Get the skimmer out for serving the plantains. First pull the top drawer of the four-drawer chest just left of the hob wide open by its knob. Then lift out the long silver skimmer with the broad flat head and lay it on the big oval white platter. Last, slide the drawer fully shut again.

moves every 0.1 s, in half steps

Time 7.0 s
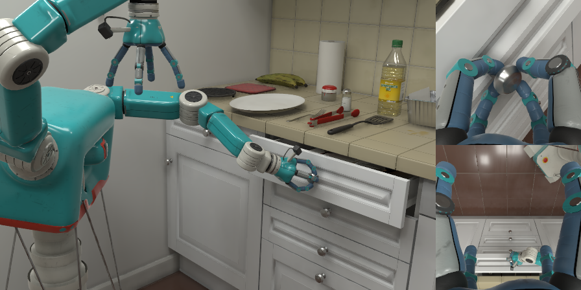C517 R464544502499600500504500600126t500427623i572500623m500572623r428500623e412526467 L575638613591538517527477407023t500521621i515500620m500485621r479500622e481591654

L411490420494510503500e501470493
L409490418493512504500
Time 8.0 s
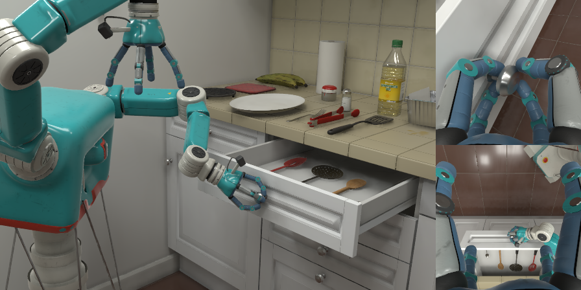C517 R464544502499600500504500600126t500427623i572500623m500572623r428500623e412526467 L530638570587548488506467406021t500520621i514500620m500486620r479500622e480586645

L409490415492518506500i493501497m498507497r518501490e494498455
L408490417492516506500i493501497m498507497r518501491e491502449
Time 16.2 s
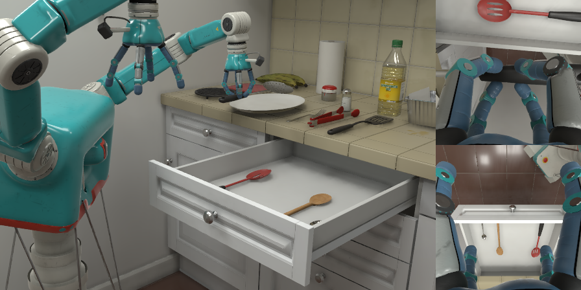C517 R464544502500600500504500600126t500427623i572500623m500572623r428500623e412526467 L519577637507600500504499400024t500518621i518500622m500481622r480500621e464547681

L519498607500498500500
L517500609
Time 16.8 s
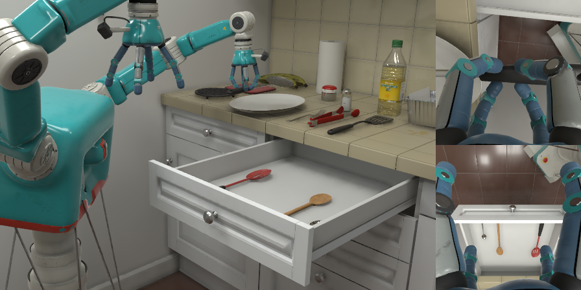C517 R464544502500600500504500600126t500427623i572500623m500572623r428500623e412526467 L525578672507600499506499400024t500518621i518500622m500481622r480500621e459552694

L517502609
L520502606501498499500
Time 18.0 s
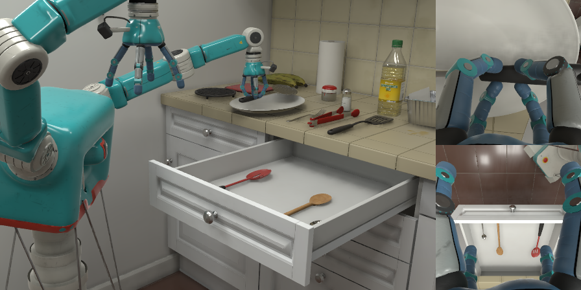C517 R464544502500600500504500600126t500427623i572500623m500572623r428500623e412526467 L536593711506600500508499400024t500518621i518500622m500481622r480500621e467561689

hold
L500512500
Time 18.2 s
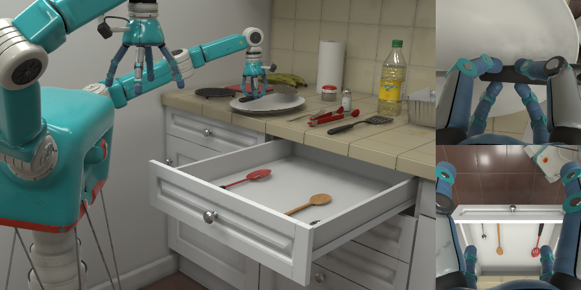C517 R464544502500600500504500600126t500427623i572500623m500572623r428500623e412526467 L536593711506600500508500400024t500518621i518500622m500481622r480500621e467561689

L500526500499500499500
L500528500
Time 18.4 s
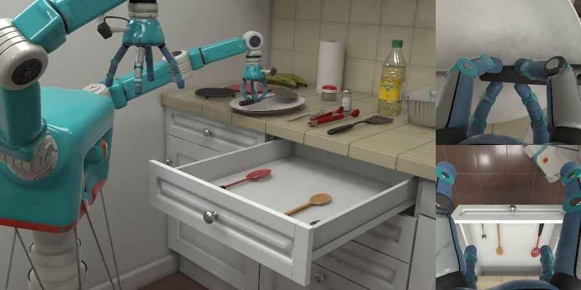C517 R464544502500600500504500600126t500427623i572500623m500572623r428500623e412526467 L536597711506600499508499400024t500518621i518500622m500481622r480500621e465563693

L500520500i469500477m500530478r532500478
L499510499t500486492i478500485m500522486r524500486
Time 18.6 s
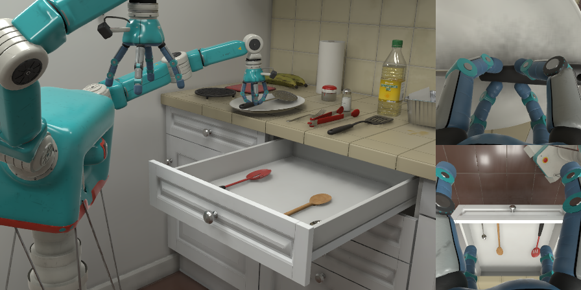C517 R464544502500600500504500600126t500427623i572500623m500572623r428500623e412526467 L536599711506600499508499400024t500518621i518500622m500481622r480500621e464564695

Lt500501499i497500496m500503497r505500497
L499498501t500512502i512500501m500489501r490500502
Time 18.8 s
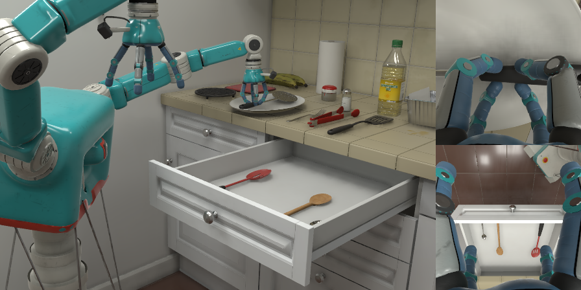C517 R464544502500600500504500600126t500427623i572500623m500572623r428500623e412526467 L536599711506600499508499400025t500519621i519500622m500481621r480500621e464564695

Lt500514502i515500501m500486502r487500502
Lt500515502i516500502m500485502r486500502
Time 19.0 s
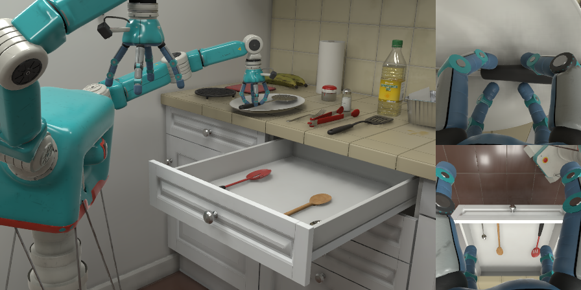C517 R464544502500600500504500600126t500427623i572500623m500572623r428500623e412526467 L536599711507600499508499400044t500529623i527500623m500472623r472500623e464564695

Lt500507501i508500501m500493501r492500501
Lt500501500i502500500r498500500
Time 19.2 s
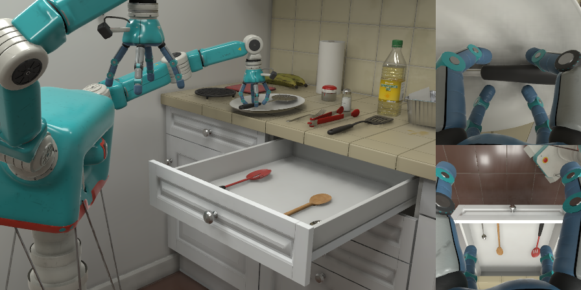C517 R464544502500600500504500600126t500427623i572500623m500572623r428500623e412526467 L536599711507600499508499400053t500534623i533500623m500467623r467500623e464565695

Lt500498500m500501500
Li499500500r501500500
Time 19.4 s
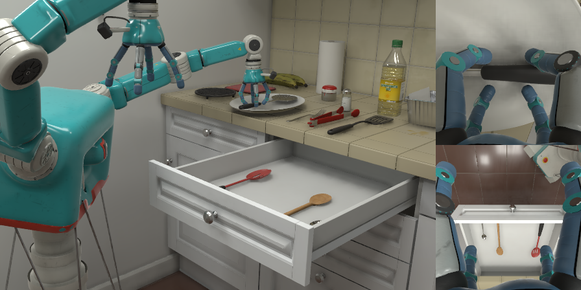C517 R464544502500600500504500600126t500427623i572500623m500572623r428500623e412526467 L536599711507600499508499400051t500532623i532500623m500468623r468500623e464565695

hold
hold
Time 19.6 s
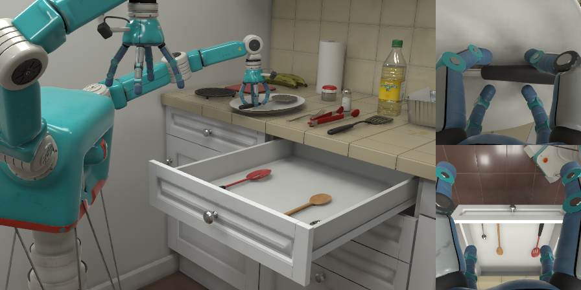C517 R464544502500600500504500600126t500427623i572500623m500572623r428500623e412526467 L536599711507600499508499400050t500532623i532500623m500468623r468500623e464565695

L494478497
L493456493
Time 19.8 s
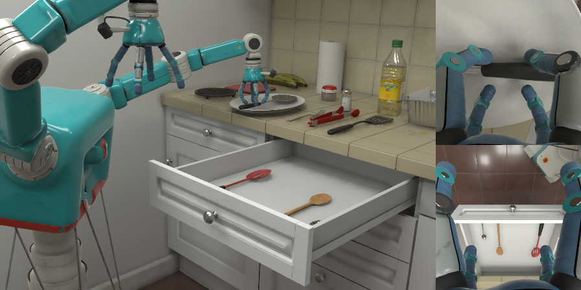C517 R464544502500600500504500600126t500427623i572500623m500572623r428500623e412526467 L535597711507600499508499400050t500532623i532500623m500468623r468500623e464564695

L487434485
L483426478499500499500
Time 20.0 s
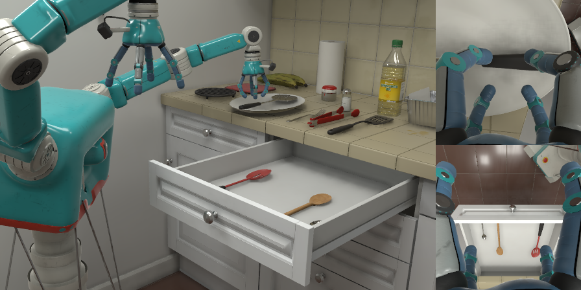C517 R464544502500600500504500600126t500427623i572500623m500572623r428500623e412526467 L534590708507600499508499400050t500532623i532500623m500468623r468500623e464561693

L487448485
L494480494
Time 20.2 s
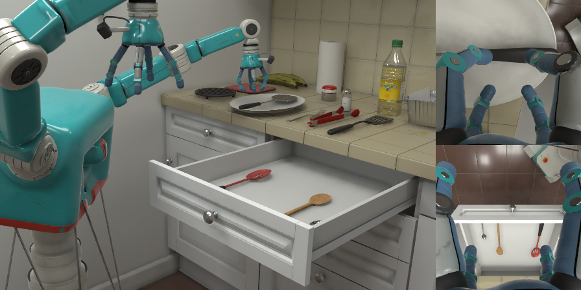C517 R463544502500600500504500600126t500427623i572500623m500572623r428500623e412526467 L533585707508600499508498400050t500532623i532500623m500468623r468500623e463558692

hold
Le503512503
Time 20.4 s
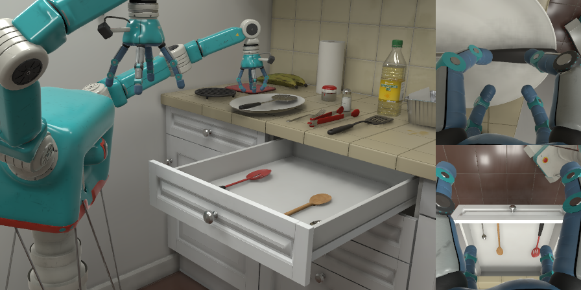C517 R464544502500600500504500600126t500427623i572500623m500572623r428500623e412526467 L533585707507600499508498400050t500532623i532500623m500468623r468500623e464558692

L497496497t500497500i497500500m500503500r503500500
L490492479500498497500t500488500i488500500m500512500r511500500
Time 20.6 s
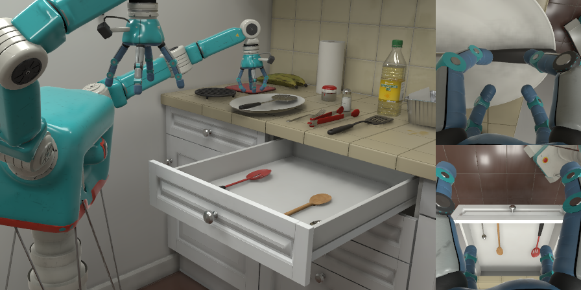C517 R464544502500600500504500600126t500427623i572500623m500572623r428500623e412526467 L533585706507600499508498400048t500530623i531500623m500469623r469500623e464559692

L481488456500498492500r512500500
L475486445498498490500t500488500i488500500m500512500r512500500
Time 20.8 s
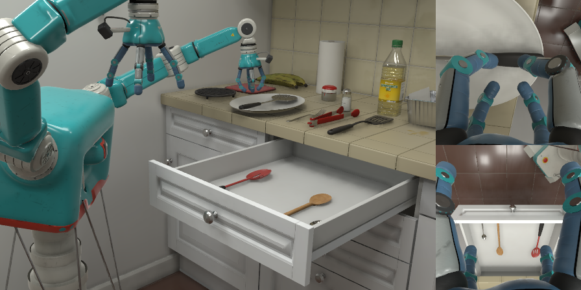C517 R464544502499600500504500600126t500427623i572500623m500572623r428500623e412526466 L532584702510599499509498400034t500523623i524500623m500476623r475500623e460560698

L470492430497498489500t500496499i494500498m500506498r506500498
L469502409496498487500t500487494i481500491m500519491r518500491
